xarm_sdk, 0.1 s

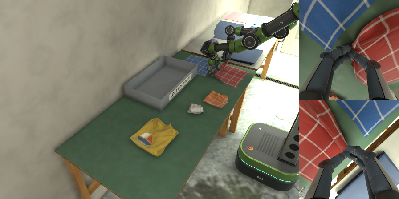R 559 -99 52, 16 0 -99, 75 -64 12, 0, tips 0 -5 145, 12 0 146, -12 3 147. L 582 94 17, 1 0 -100, -74 -68 0, 0, tips 0 8 146, 12 -4 147, -12 -4 147. Base. Camera 32 1598 1004, 48 -61 -62, -80 -59 -4
right.set_servo_cartesian([559.5, -98.5, 51.5, 173.0, -5.6, 50.2])
right.set_gripper_position(0)
right.move_thumb(0.0, -5.1, 144.8)
right.move_index(11.5, 0.5, 146.2)
right.move_middle(-11.5, 2.5, 146.9)
left.set_servo_cartesian([582.0, 94.3, 17.3, -179.7, -0.3, -47.4])
left.set_gripper_position(0)
left.move_thumb(0.0, 7.9, 145.8)
left.move_index(11.5, -4.4, 146.8)
left.move_middle(-11.5, -3.6, 146.7)
base.move(0.0, 0.0, 0.0)

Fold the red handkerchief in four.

right.set_servo_cartesian([559.4, -98.8, 51.5, 173.0, -5.6, 50.2])
right.move_thumb(0.0, 7.1, 139.0)
right.move_index(11.5, -9.1, 141.6)
right.move_middle(-11.5, -9.4, 141.7)
left.set_servo_cartesian([576.4, 90.4, 14.1, -179.8, -0.1, -47.4])
left.move_thumb(0.0, -6.9, 138.8)
left.move_index(11.5, 7.6, 141.6)
left.move_middle(-11.5, 7.7, 141.6)
base.move(0.0, -0.3, 0.0)
